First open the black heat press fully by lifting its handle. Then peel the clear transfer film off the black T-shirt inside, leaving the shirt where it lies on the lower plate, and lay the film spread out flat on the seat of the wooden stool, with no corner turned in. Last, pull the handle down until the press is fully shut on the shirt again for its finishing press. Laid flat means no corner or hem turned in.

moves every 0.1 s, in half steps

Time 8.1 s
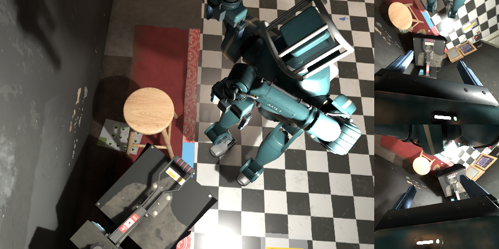C568 R543732421500600501567501426110e545713488 L547749356501600500567499425110e613713327

hold
R500506500 L500506500
R500518500e500518500 L500518500e500518500
R500530500e501534498 L500530500e500534500
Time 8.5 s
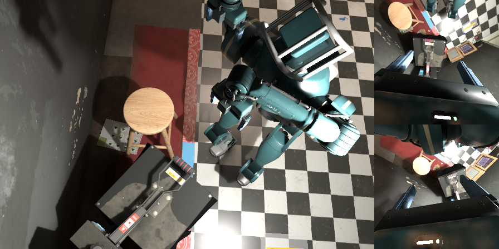C568 R543735421500600501567501426110e545714488 L547751356501600500567499425110e613714327

R500532500e501536498 L500532500e500536503
R500522500e501524498 L500522500e500524500
L500510500
R500502500
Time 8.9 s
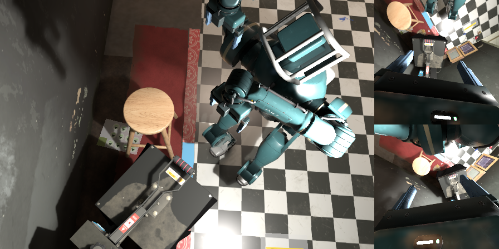C568 R543738421500600501567501426110e545719488 L547755356501600500567499425110e613720327

hold
hold
hold
R490512502501506493497
R481528505502514486495
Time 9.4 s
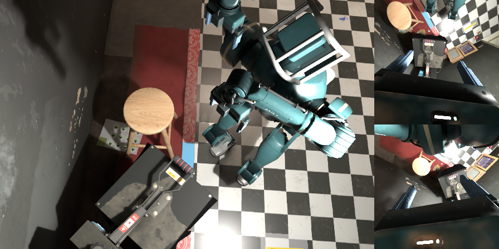C568 R543739421502600501566500424107e544720488 L547755356501600500567499425110e613720327

R468550507503526474500
R460568508504536467497
R455576507505540460500
R456578505506542458500
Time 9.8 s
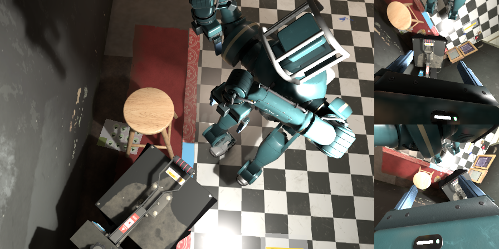C568 R535753423525597500544489411102e535727492 L547755356501600500567499425110e613720327

R461578504507544457500e459546521
R465576502507544457495
R469574500506544458500
R470572496508544460500
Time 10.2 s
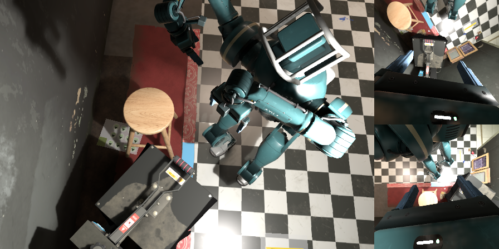C568 R527769424554584491507485401097e526738497 L547755356501600500567499425110e613720327

R472570493508544460500e472552518
R475570490508544460495e476550516
R477570486509544458500e479552516
R480568483510544459500e483548514
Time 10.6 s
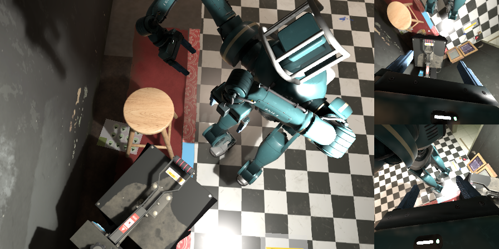C568 R521785422572564475471495405092e520750500 L547755356501600500567499425110e613720327

R483566480510544459500e488542511
R484564479510544459495e492534509
R484564476510544459500e492530506
R486566473510544459497e490524502
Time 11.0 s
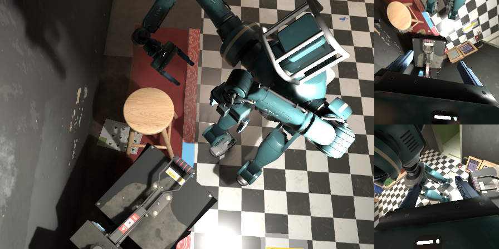C568 R517799417577543453442516420087e518758502 L547755356501600500567499425110e613720327

R489568470510544459500
R489566470510544459500
R488566467512544458500
R491568464512544458495
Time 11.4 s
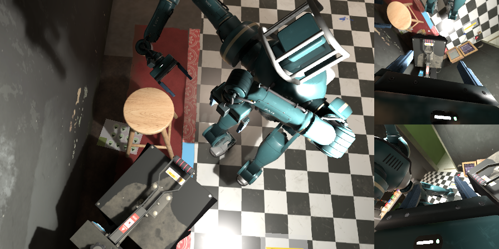C568 R515814411568524431429543444084e515765503 L547755356501600500567499425110e613720327

R494568461513544459500
R495568459513542459500
R496570455513542459500
R497572453515544457495
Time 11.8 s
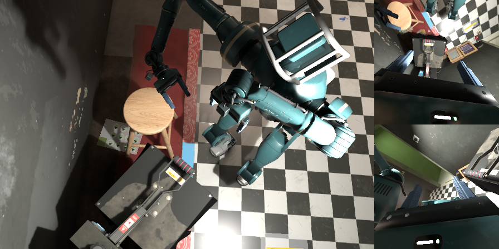C568 R513829402549513414433569473079e513777503 L547755356501600500567499425110e613720327

R501574452516544456500
R503576450515542457500
R504578446515542457500
R508578444517542457495 L500500500
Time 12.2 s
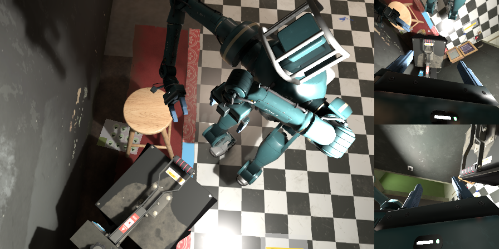C568 R514846391523512403455589500074e514795503 L547755356501600500567499425110e613720327

R510578441517542457500
R510580438517542457497
R511580436517542457500
R516580438519542459500
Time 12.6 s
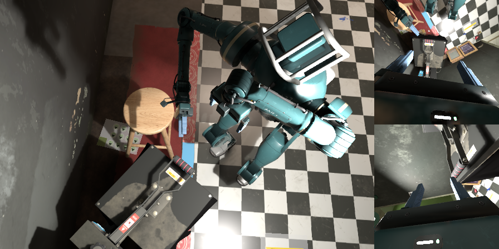C568 R517864378498521402490597521066e525822499 L547755356501600500567499425110e613720327

R519578440519540459500
R519572446518536463500
R517556457513528472500
R513538472511518481500
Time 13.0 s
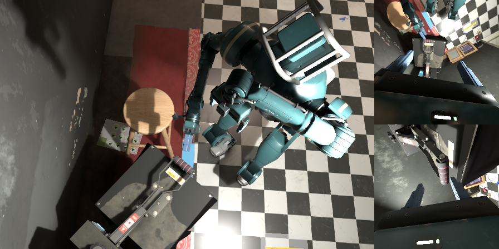C568 R522879366481535408522592531066e553848487 L547755356501600500567499425110e613720327

R507518485506508489500
hold
hold
hold
R498506493500500500496
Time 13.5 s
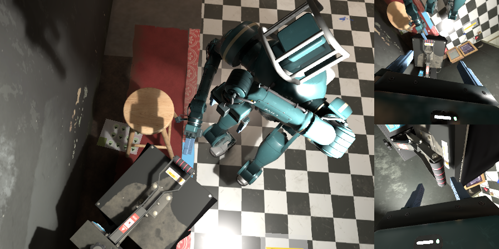C568 R523881364479539410528590532066e558850484 L547755356501600500567499425110e613720327

R495514481500500500493
R493524468
R491530458499500502496
R490530455
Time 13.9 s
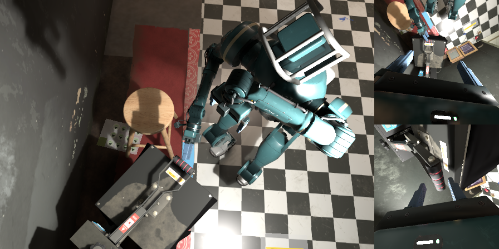C568 R521886358479538410527591532055e556853477 L547755356501600500567499425110e613720327

R491526458500500500497
R491520461
R493516465
R495510472
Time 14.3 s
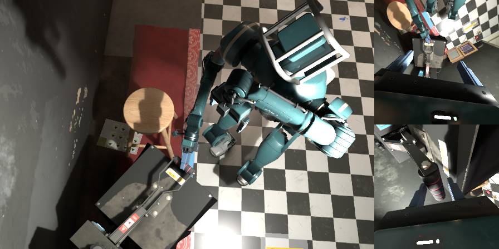C568 R519891349479538410527591532052e553856468 L547755356501600500567499425110e613720327

R496506483
R498504493
R500502497
hold
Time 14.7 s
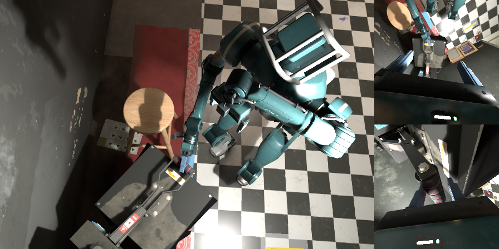C568 R519892347479538410527591532052e553856466 L547755356501600500567499425110e613720327

R500500500500500500460
R500500500500500500460
R500500500500500500460
hold
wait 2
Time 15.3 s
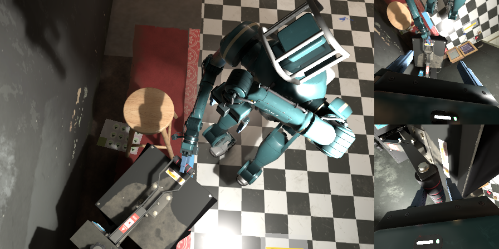C568 R519892347479538410527591532042e553856466 L547755356501600500567499425110e613720327

R500500500500500500460
R500500500500500500463
hold
hold
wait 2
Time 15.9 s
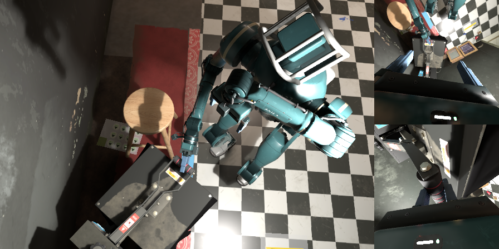C568 R518891347479538410527591532031e553856466 L547755356501600500567499425110e613720327

R502492504
R503476505503500497500
R504442508501502496500
R507404511498502496500
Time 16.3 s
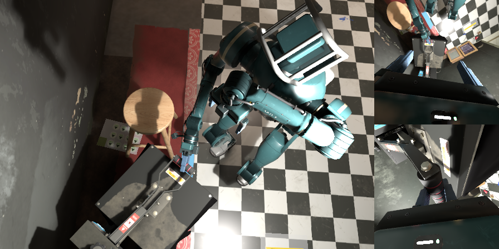C568 R519888348480544412529588537031e554857466 L546756356501600500567499425110e613720327

R505372509498502496500e517500504
R502354504497502497500e506500492
R495364496497502497500e489502475
R491394492501502496500e479506462
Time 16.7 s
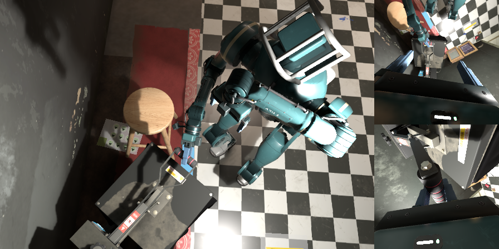C568 R520862349482548414533585540032e554857464 L547755356501600500567499425110e613719327

R487388487501502496500e467504446
R481378482500502497500e455500429
R478378476500502497500e445492416
R475384471500502497500e439482408
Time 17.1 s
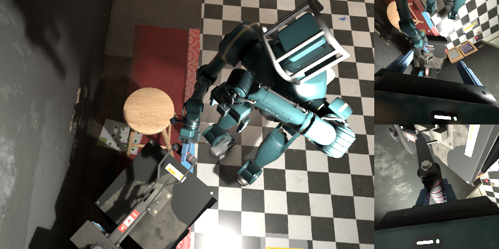C568 R518840346485553417537581545031e544856451 L547755356501600500567499425110e613720327

R470384464498502496500e433470400
R465386461498502496500e432458397
R462390455498504499500e435446397
R458394450500504497500e441436402
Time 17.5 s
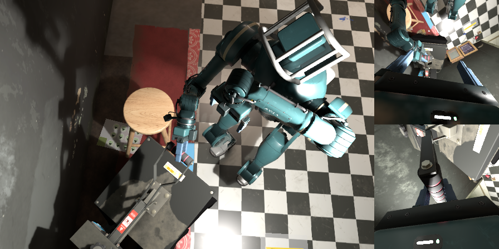C568 R511818339487558419540578549031e530848430 L547755357501600499567499425110e613720327

R457398446500502497500e446426408
R452402442501502498500e451420415
R452410439501504498500e460416423
R449414437503502497500
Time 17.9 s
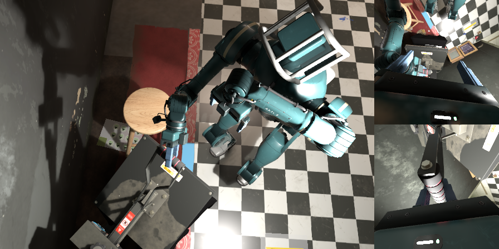C568 R502798328489562422543574552031e519830411 L547755357501600499567499425110e613720327

R450422435501502496500
R453432438500502497500
R460446445500502500500
R466456453500502500500
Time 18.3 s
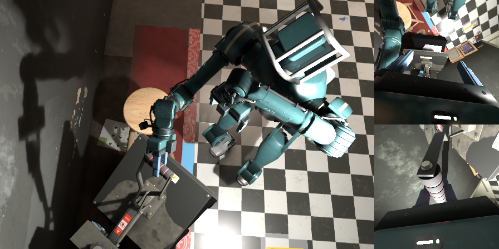C568 R492785318492565424545570555031e513812401 L547755357501600499567499425110e613720327

R474468463
R483478470497502500500
R493488484
hold
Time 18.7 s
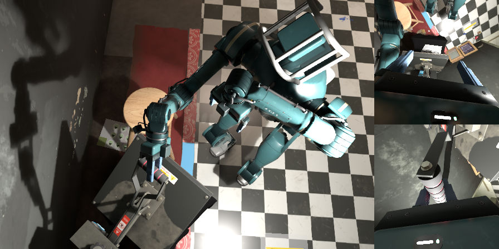C568 R489781314492565424546570555031e512804398 L547755357501600500567499425110e613720327

R501496493
hold
hold
R499496492
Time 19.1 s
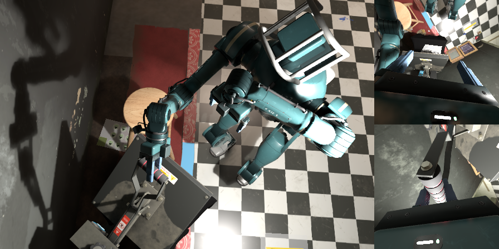C568 R489781314492565424546570555031e512804398 L547755357501600500567499425110e613720327

R497492487499502502500
hold
hold
hold
R499494489497502500529
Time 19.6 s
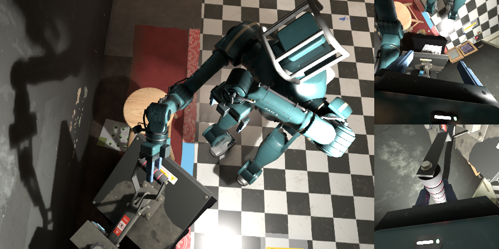C568 R489781314491565425546569555031e512803397 L547755357501600499567499425110e613720327

hold
R499496492
hold
hold
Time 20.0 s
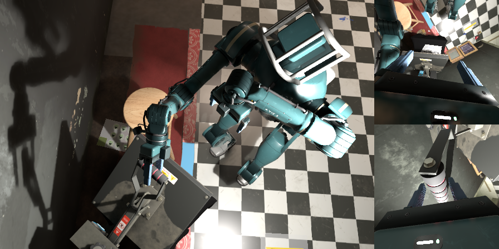C568 R489780312491565424546570554061e512803397 L547755356501600500567499425110e613720327

hold
R502498504
R501490514
R503482531
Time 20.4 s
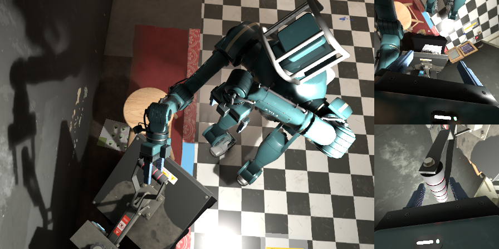C568 R489779314491565424546570554060e512803397 L547755356501600500567499425110e613720327

R509478549498502499500
R516486568501508496500
R523500584502512491500
R528522591500520487500e475544558
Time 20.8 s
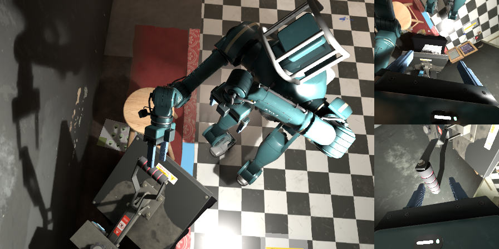C568 R492777327488565425551569551060e510807402 L547755356501600500567499425110e613720327

R535548589501528483500e461546587
R539574582502532478500e462542601
R540590570502536476500e470540608
R540598562503540474500e476530607
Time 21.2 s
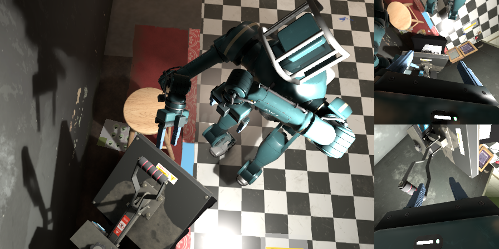C568 R500790345480567429571561537060e503817422 L547755356501600500567499425110e613720327

R536604556505542473500e481518601
R536608551503542471500e502534579
R534610547503544471500
R533612535503544471500
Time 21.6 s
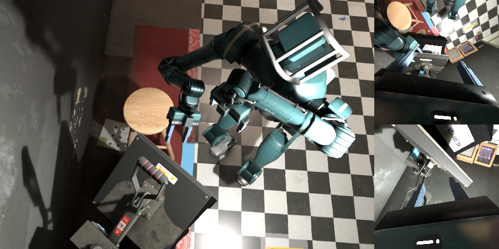C568 R508813356471573438589544511060e503825440 L547755356501600500567499425110e613720327

R531616526503542471500
R528618516503542474500
R528620507503544474500
R527622499503544474494
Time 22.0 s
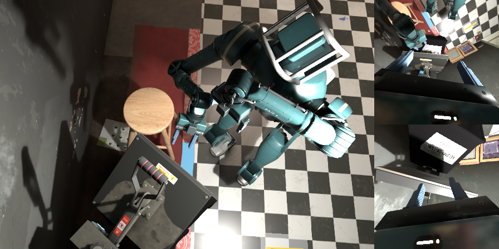C568 R515839360468580449595526481060e514839445 L547755356501600500567499425110e613720327

R524620494502540476500
R516616487501536477491
R509612479502534478500
R506608471503530481493
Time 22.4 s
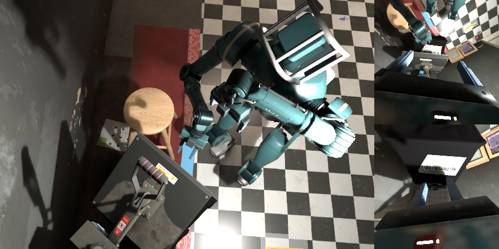C568 R518864358469586460588510455047e527848447 L547755356501600500567499425110e613720327

R501604462503526484500
R496594461500524487500
R497582463499520489500
R497564472501514490500
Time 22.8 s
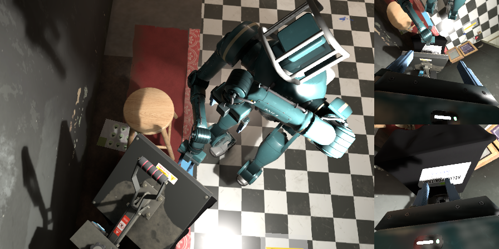C568 R518885350471590466579502439040e535852441 L547755356501600500567499425110e613720327

R497542482501510493500
R496522489500506497500
R499508494
hold
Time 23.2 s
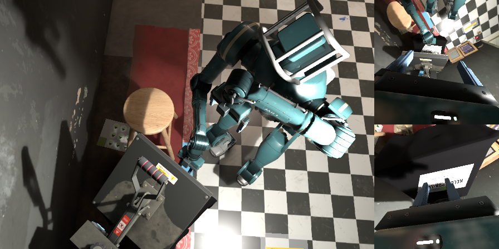C568 R518891347472591468576500435040e537853438 L547755356501600500567499425110e613720327

hold
hold
R495510491501500498500
R491524480503500497500
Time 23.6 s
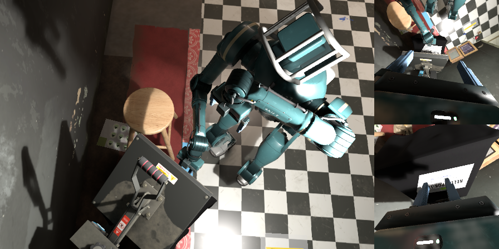C568 R517893346473591469576500435040e537853437 L547755356501600500567499425110e613720327

R488538464504500495500
R484548453505500494500
R481554451507500495500
R482554453505500497500
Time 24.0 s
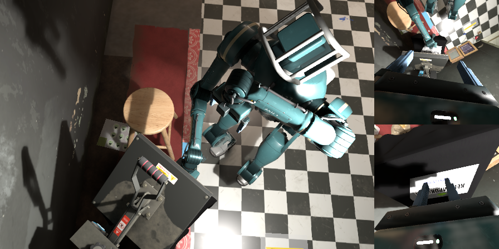C568 R513904336476593473576500435040e537851426 L547755356501600500567499425110e613720327

R487548463503500497500
R491540477503500497500
R495530488
R497522495
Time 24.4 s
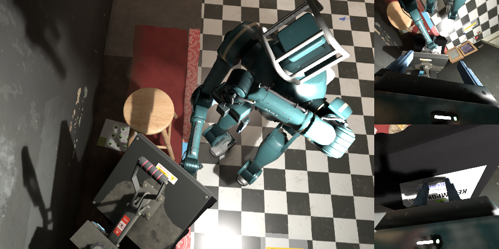C568 R512912332478594474576500435040e538848418 L547755356501600500567499425110e613720327

R498516499
R498510499
hold
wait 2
R500506500499500502491
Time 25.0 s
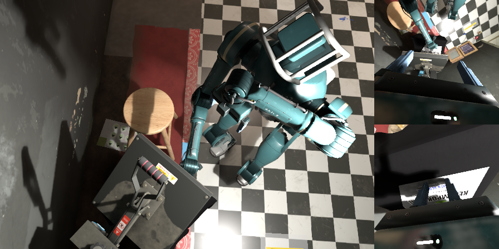C568 R511913332478594474576500435040e539848417 L547755356501600500567499425110e613720327

R500506500495500503490
R502506501495500503490
R503506503496500502490
R502506501496500502490
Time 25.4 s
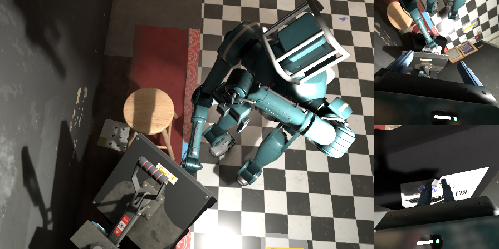C568 R511913331475592471576500435021e539849419 L547755356501600500567499425110e613720327

R502506501495500503490
R502504501496500505490
R502504504497500503494
R500506503496500502495
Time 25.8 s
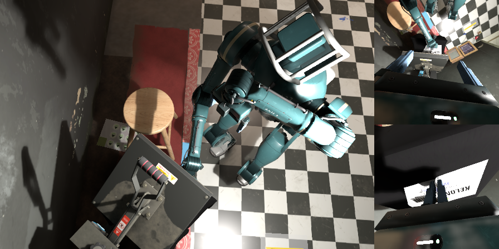C568 R511913331472591468576500435002e540850421 L547755356501600500567499425110e613720327

R500506503495502503500
R499504504496502505500
R499504504496500505500
R500506503497500503500
